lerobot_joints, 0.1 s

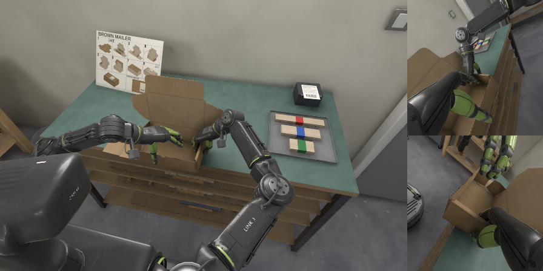R joints 84 34 -80 69 114 -73 -58, 554 -126 834, -1 0 -100, 3 100 0, 3, tips 16 46 122, 22 64 124, 4 65 123, -12 65 120, -27 67 109. L joints 76 27 -58 118 62 -81 37, 440 -16 939, 10 -12 -99, -70 70 -16, 96, tips 26 4 126, 21 -106 124, 4 -112 125, -13 -111 121, -30 -109 99. Torso joints 278. Base. Camera -10 -272 1564, 66 17 -73, 23 -97 -2
{"right_j1.pos": 84.2, "right_j2.pos": 33.7, "right_j3.pos": -80.5, "right_j4.pos": 68.7, "right_j5.pos": 114.1, "right_j6.pos": -73.2, "right_j7.pos": -57.6, "right_grip.pos": 4, "right_thumb_x.pos": 15.9, "right_thumb_y.pos": 45.9, "right_thumb_z.pos": 121.7, "right_index_x.pos": 21.7, "right_index_y.pos": 63.9, "right_index_z.pos": 124.4, "right_middle_x.pos": 4.4, "right_middle_y.pos": 64.8, "right_middle_z.pos": 122.9, "right_ring_x.pos": -11.9, "right_ring_y.pos": 64.9, "right_ring_z.pos": 120.4, "right_little_x.pos": -27.5, "right_little_y.pos": 66.9, "right_little_z.pos": 109.2, "left_j1.pos": 76.4, "left_j2.pos": 27.2, "left_j3.pos": -58.2, "left_j4.pos": 117.7, "left_j5.pos": 61.9, "left_j6.pos": -81.3, "left_j7.pos": 37.2, "left_grip.pos": 100, "left_thumb_x.pos": 25.9, "left_thumb_y.pos": 3.6, "left_thumb_z.pos": 125.6, "left_index_x.pos": 20.9, "left_index_y.pos": -106.1, "left_index_z.pos": 124.0, "left_middle_x.pos": 3.9, "left_middle_y.pos": -111.6, "left_middle_z.pos": 124.6, "left_ring_x.pos": -13.2, "left_ring_y.pos": -110.6, "left_ring_z.pos": 120.6, "left_little_x.pos": -29.8, "left_little_y.pos": -109.3, "left_little_z.pos": 98.7, "t1.pos": 278.0, "forward.pos": 0.0, "left.pos": 0.0, "turn_left.pos": 0.0}

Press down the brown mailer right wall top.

{"right_j1.pos": 84.0, "right_j2.pos": 33.7, "right_j3.pos": -80.7, "right_j4.pos": 68.8, "right_j5.pos": 113.8, "right_j6.pos": -73.1, "right_j7.pos": -57.5, "right_grip.pos": 0, "right_thumb_x.pos": 17.9, "right_thumb_y.pos": 71.0, "right_thumb_z.pos": 108.4, "right_index_x.pos": 20.3, "right_index_y.pos": 43.9, "right_index_z.pos": 116.4, "right_middle_x.pos": 4.7, "right_middle_y.pos": 55.9, "right_middle_z.pos": 118.9, "right_ring_x.pos": -11.5, "right_ring_y.pos": 59.0, "right_ring_z.pos": 118.4, "right_little_x.pos": -27.4, "right_little_y.pos": 67.6, "right_little_z.pos": 109.1, "left_j1.pos": 76.4, "left_j2.pos": 27.2, "left_j3.pos": -58.3, "left_j4.pos": 117.7, "left_j5.pos": 61.8, "left_j6.pos": -81.2, "left_j7.pos": 37.1, "left_grip.pos": 100, "left_thumb_x.pos": 14.9, "left_thumb_y.pos": 12.6, "left_thumb_z.pos": 122.6, "left_index_x.pos": 20.6, "left_index_y.pos": -106.1, "left_index_z.pos": 124.0, "left_middle_x.pos": 3.8, "left_middle_y.pos": -106.7, "left_middle_z.pos": 125.1, "left_ring_x.pos": -12.6, "left_ring_y.pos": -107.3, "left_ring_z.pos": 121.4, "left_little_x.pos": -28.8, "left_little_y.pos": -106.3, "left_little_z.pos": 101.7, "t1.pos": 277.9, "forward.pos": 0.0, "left.pos": 0.0, "turn_left.pos": 0.0}
